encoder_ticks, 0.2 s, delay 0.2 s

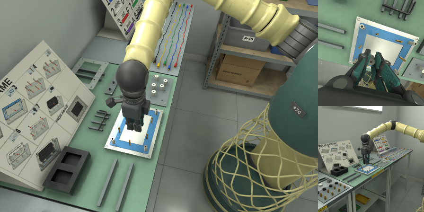R joints 113 40 63 103 106 76 -91, 745 -164 958, -1 0 -100, -54 -84 1, 14. Torso joints 604. Base. Camera 843 234 1568, -26 -57 -77, -94 34 6
3336,2506,2766,3219,3249,2913,1017,14,604,0,0,2048

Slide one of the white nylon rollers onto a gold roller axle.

3313,2459,2770,3163,3250,2899,1009,9,604,0,0,2048
